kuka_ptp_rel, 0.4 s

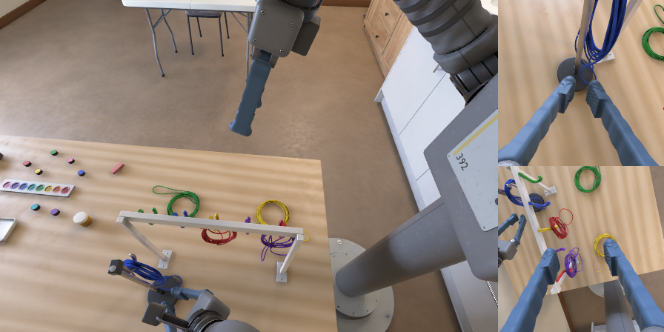R joints 124 15 -92 83 -108 113 -142, 543 0 458, 26 6 -96, -11 -99 -9, 60. L joints 78 57 -88 101 -131 51 -165, 671 251 139, 61 -28 -74, -42 -91 0, 16. Camera 506 287 707, 7 -58 -81, -99 -12 0

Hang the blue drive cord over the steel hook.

L: PTP_REL {A1 -4.04, A2 -3.52, A3 1.80, A4 -0.94, A5 -9.94, A6 3.00, A7 18.00}
